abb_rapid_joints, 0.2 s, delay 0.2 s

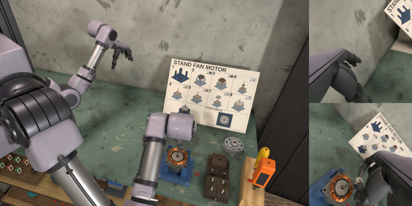R joints -5 39 133 41 -80 -7, 427 -328 164, 7 -11 -99, 84 54 0, 3, tips 15 33 108, 22 58 109, 5 44 64, -12 42 57, -28 40 52. L joints 34 -17 99 -17 -96 -3, 597 177 236, 0 0 -100, -100 0 0, 96, tips 15 12 123, 26 -105 124, 5 -106 125, -16 -106 122, -40 -102 103. Torso joints 738. Base. Camera -51 -602 810, 58 50 -64, 66 -75 2
T_ROB_R: MoveAbsJ [-5.1,38.6,133.1,41.0,-80.2,-6.8], vmax, fine, tool0;
T_ROB_R: g_MoveTo 3.4;
T_ROB_R: Set_thumb [15.4,32.6,108.1];
T_ROB_R: Set_index [21.8,57.6,109.5];
T_ROB_R: Set_middle [5.0,44.5,64.4];
T_ROB_R: Set_ring [-11.7,42.1,57.2];
T_ROB_R: Set_little [-27.6,39.6,52.0];
T_ROB_L: MoveAbsJ [33.9,-16.8,99.4,-16.8,-95.8,-2.7], vmax, fine, tool0;
T_ROB_L: g_MoveTo 96.0;
T_ROB_L: Set_thumb [15.0,12.0,123.1];
T_ROB_L: Set_index [25.9,-105.4,124.4];
T_ROB_L: Set_middle [5.0,-106.2,125.3];
T_ROB_L: Set_ring [-16.1,-106.4,121.7];
T_ROB_L: Set_little [-39.7,-102.0,103.2];
Set_torso [738.1];
Set_base [0.0,0.0,0.0];

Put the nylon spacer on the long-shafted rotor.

T_ROB_R: MoveAbsJ [-5.1,36.3,132.7,38.7,-81.2,-8.9], vmax, fine, tool0;
T_ROB_R: g_MoveTo 0.5;
T_ROB_R: Set_thumb [16.2,36.3,106.8];
T_ROB_R: Set_index [21.9,54.1,108.1];
T_ROB_R: Set_middle [5.0,44.7,65.0];
T_ROB_R: Set_ring [-11.5,41.7,57.5];
T_ROB_R: Set_little [-27.2,38.9,52.6];
Set_base [0.0,0.1,0.0];
